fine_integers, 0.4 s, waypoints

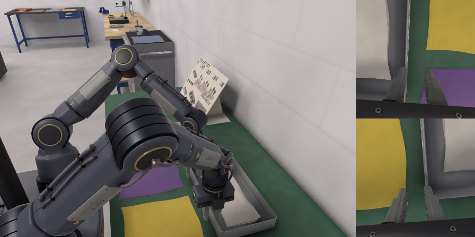R 503 -124 956, 1 0 -100, 100 -4 1, 26. L 511 67 955, 1 0 -100, -100 5 -1, 26. Base. Camera 261 -570 1596, 25 82 -51, 96 -29 0
50256,-12414,95593,22586,21703,165,2554,51115,6679,95550,-21674,22695,-71,2633,0,0,0

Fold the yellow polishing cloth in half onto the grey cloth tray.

42409,-14282,93003,22827,21561,91,2554,43494,4777,92938,-21566,22890,-56,2633,2,-1,0
